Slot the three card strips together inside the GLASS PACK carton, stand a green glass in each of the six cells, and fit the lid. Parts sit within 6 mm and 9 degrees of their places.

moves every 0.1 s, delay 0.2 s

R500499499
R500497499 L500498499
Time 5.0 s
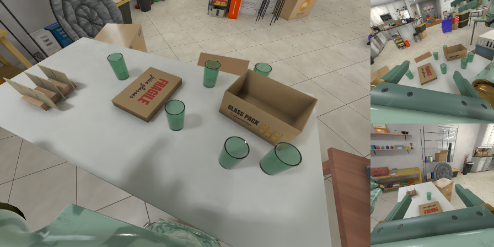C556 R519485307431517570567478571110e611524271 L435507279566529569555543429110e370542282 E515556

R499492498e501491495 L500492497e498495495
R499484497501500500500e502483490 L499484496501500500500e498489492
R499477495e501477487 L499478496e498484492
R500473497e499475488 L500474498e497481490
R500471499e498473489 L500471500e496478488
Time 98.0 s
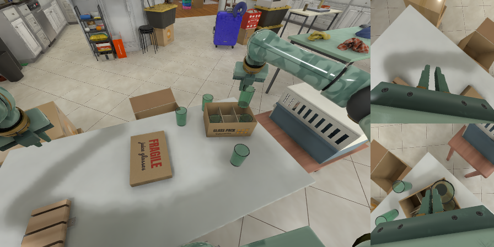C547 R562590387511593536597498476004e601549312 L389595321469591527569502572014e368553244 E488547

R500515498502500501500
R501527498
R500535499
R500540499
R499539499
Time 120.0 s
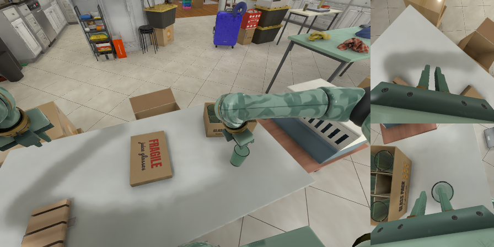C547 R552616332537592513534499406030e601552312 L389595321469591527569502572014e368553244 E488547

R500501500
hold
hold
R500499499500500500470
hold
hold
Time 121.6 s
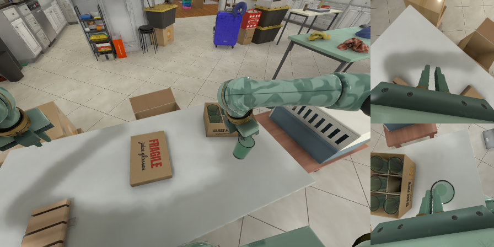C547 R552598334537592513535500406004e602539312 L389595321469591527569502572014e368553244 E488547

R497479525500492500500
R497492525500491500500
R498498525500491500500
R498499533500489500500e493517505
R496499540499487500500
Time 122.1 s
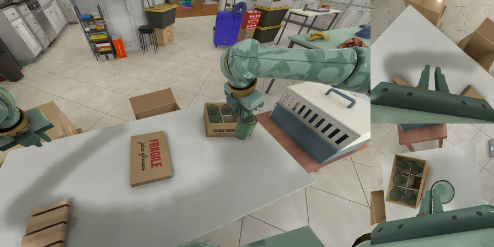C547 R550587346534592518548499412004e600536313 L389595321469591527569502572014e368553244 E488547

R496499538499487500500
R497499531500489500500
R498499526501491500500
R498500524501491500500
R497503523500492500500
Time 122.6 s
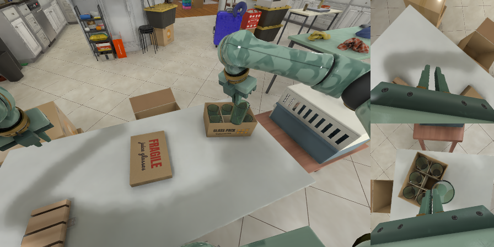C547 R548587365530593523566498425004e595543316 L389595321469591527569502572014e368553244 E488547

R498507520500493500500
R498508512500495500500
R499506505
hold
R500500500501500500500
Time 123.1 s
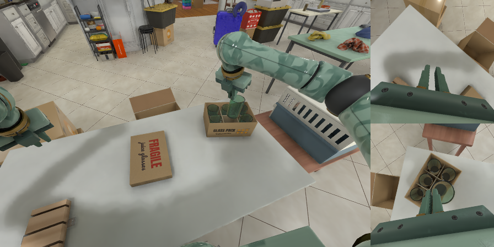C547 R547590372528593525572497431004e592548317 L389595321469591527569502572014e368553244 E488547

R500500499
hold
R500500499
R500506499501500499500
R500514498
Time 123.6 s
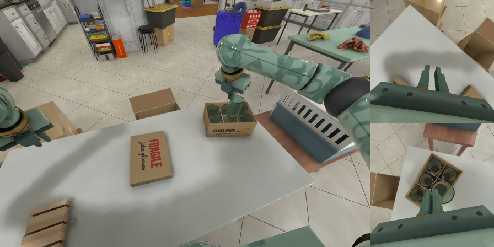C547 R548591372528593526572498431004e592549317 L389595321469591527569502572014e368553244 E488547

R500526498501500499500
R500534499
R500540499
R500538499
R500531499
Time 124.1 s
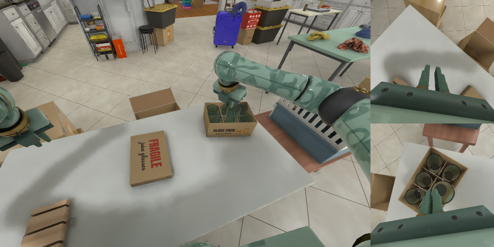C547 R547607372529592527572498431004e591557316 L389595321469591527569502572014e368553244 E488547

R500522499
R500514499
R500508500
hold
R500501499
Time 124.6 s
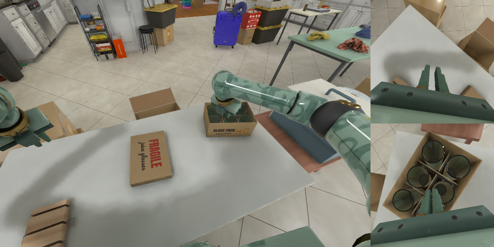C547 R547616372529592527572498431004e591563315 L389595321469591527569502572014e368553244 E488547

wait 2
R501501499500500500510 L507501504499502499540
L515503509498504498540
L527505517497507497538
R500499500 L537507524495509497500
L546509529494511496500
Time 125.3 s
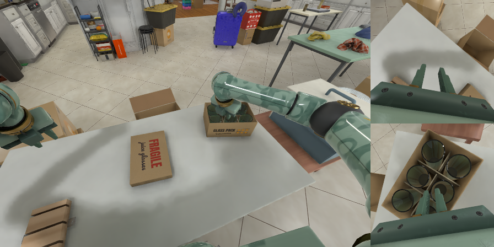C547 R547616372529592527572498431014e591563314 L394596324473593526573502568054e370555249 E488547

R500498500 L551510532493513495500
R500491499 L553510533493513495500
R500481499 L553510533493513495500
R500471500 L552509532494513495500
R500465499500501500500 L549509530494513496500
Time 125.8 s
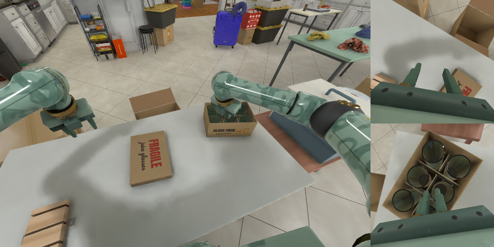C547 R547614372529592527572498431014e591561315 L417601339484597519585504553054e386559272 E488547

R495469494500504501500 L540507524495510497500
R488477487501509503500 L530505518496508497500
R479486479502516506500 L521504513498505498500
R473493474502520508500 L517504512498504499500
R475499477501519507500 L523508515497506498500
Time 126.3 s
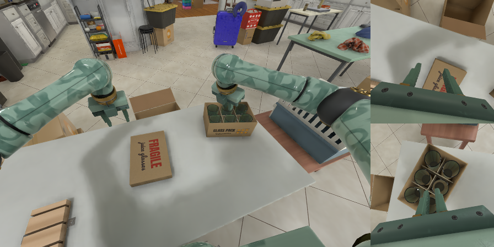C547 R543599367528593526563503422014e590553317 L439605352493599510594503535054e404560286 E488547

R480501482501515506500 L531514519496508498500
R484502484501513505500 L533525520496508498500
R484502483501513505500 L529532518497507498500
R477503478501517506500 L518531511498505499500
R470503472501522507500e483496506 L508525504
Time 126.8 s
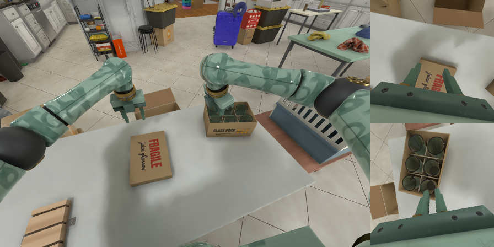C547 R533600358525595521540510409014e586550319 L452613360496600504597503525054e424562294 E488547

R465504467501526508500 L501517501
R464504465501528509500 L500510500
R467504468501526508500 L500504500
R471503472501523507500
R478502479500518505500
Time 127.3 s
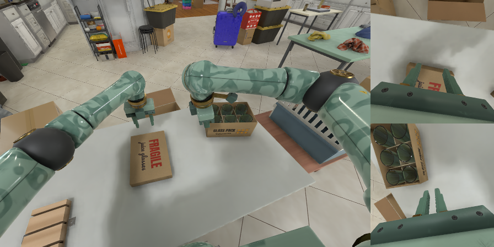C547 R515602341519597514493515401014e577546322 L455623363497600503598503521054e429564294 E488547

R484501484500513504500
R484502484500513504500
R480502480500516504500
R473503474500521505500e479500502
R467503469499525506500
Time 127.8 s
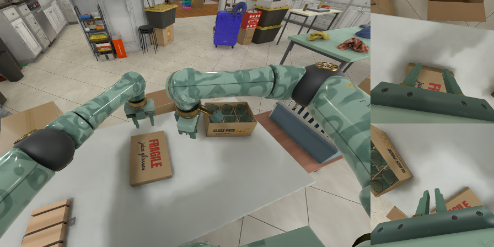C547 R506603333515598510467515407014e569544324 L455623362497600503598503521054e429564294 E488547

R465504466499528506500
R465504466499528505500
R469504470498525504500
R475502476498520504500
R482501482499515503500
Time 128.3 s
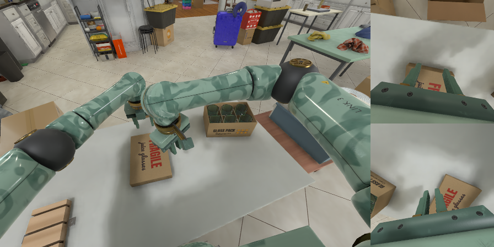C547 R489606317510599504428510431014e554543324 L455624363497600503598503521054e429564294 E488547

R486502485499512503500
R482505483498514503500
R477510478498518503500
R475520476498520503500e476515495
R476528477499519503500e479522494
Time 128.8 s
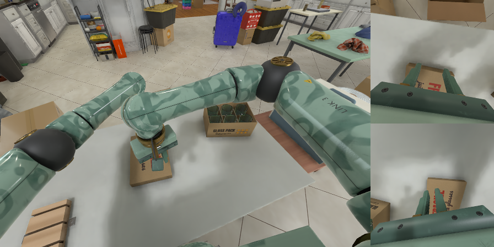C547 R478609306505600499409504458014e545543323 L455624363497600503598503521054e429564294 E488547

R484530484499513502500
R493525493
R498518498500502501500
R500511499
hold
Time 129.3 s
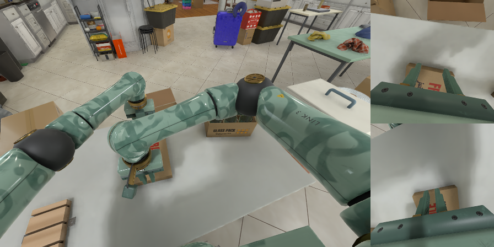C547 R471622299502600497403501476014e538552321 L455623363497600503598503521054e429564294 E488547

hold
hold
R500506501500499500540 L501506499
R501513502 L502512498
R501519502 L502519496
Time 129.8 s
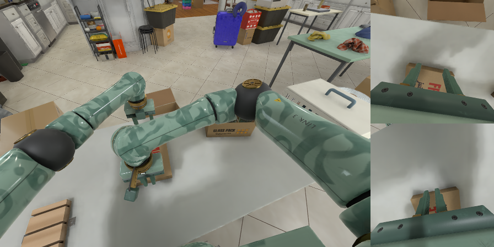C547 R471625300501600497403501476036e538553321 L455625362497600503598503521054e429565294 E488547

R501521503 L502522496
R500520503 L502520496500500499500
R500515503 L501515497
R499509502 L500509498
R500506500 L500506498
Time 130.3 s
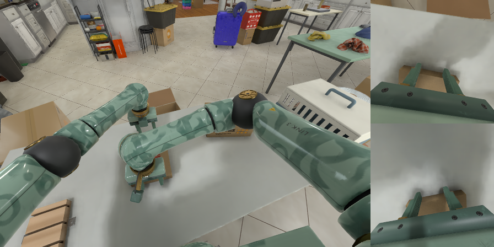C547 R471633301502600497403501476054e539560319 L456634361498600503598502521054e431569292 E488547

R500503500 L501503498
hold
hold
hold
R500499501 L499499499
R499499503 L500499497
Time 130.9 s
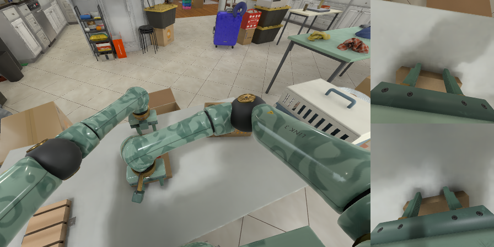C547 R471635301501600497403500476054e539561319 L456636360498600503598502521054e431570292 E488547

R499500505 L501499494
R498500506 L502499493
R499500507 L503500493
L504502494499501500500
hold
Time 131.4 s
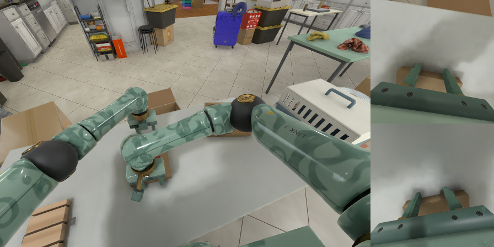C547 R470635302502600495403500476055e538561319 L456635359497600504598502521054e428571291 E488547

hold
hold
R499494508 L503495495
R499487508 L503488495
R499477508 L503479495
R500469507 L504472495
